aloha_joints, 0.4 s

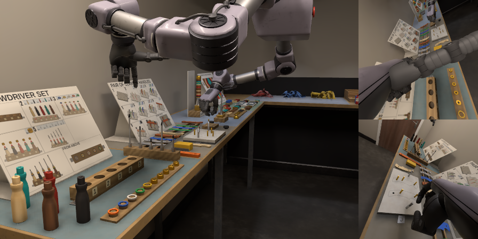R joints -15 49 89 -93 63 100, 345 -357 939, 0 0 -100, 43 90 0, 8, tips 15 30 109, 22 63 110, 5 44 74, -11 40 66, -27 38 59. L joints 7 56 108 -102 87 138, 390 330 1122, -9 15 -99, -49 85 17, 76, tips 122 -1 32, 30 -143 97, 5 -40 64, -11 -38 59, -27 -36 55. Torso joints 763. Base. Camera -73 1118 1196, 36 -92 -18, -93 -37 0
[0.128, 0.976, 1.884, -1.779, 1.522, 2.406, 0.79, 0.122, -0.001, 0.032, 0.030, -0.143, 0.097, 0.005, -0.040, 0.064, -0.011, -0.038, 0.059, -0.027, -0.036, 0.055, -0.256, 0.850, 1.553, -1.625, 1.105, 1.751, 0.08, 0.015, 0.030, 0.109, 0.022, 0.063, 0.110, 0.005, 0.044, 0.074, -0.011, 0.040, 0.066, -0.027, 0.038, 0.059, 0.763, 0.000, 0.000, 0.000]

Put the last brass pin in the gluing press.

[0.129, 0.975, 1.884, -1.780, 1.524, 2.406, 0.79, 0.122, -0.001, 0.032, 0.031, -0.143, 0.097, 0.005, -0.040, 0.064, -0.011, -0.037, 0.059, -0.027, -0.035, 0.055, -0.165, 0.914, 1.286, -1.479, 1.100, 1.636, 0.08, 0.016, 0.030, 0.109, 0.022, 0.063, 0.110, 0.005, 0.043, 0.074, -0.012, 0.040, 0.066, -0.027, 0.038, 0.059, 0.763, 0.000, 0.000, 0.000]
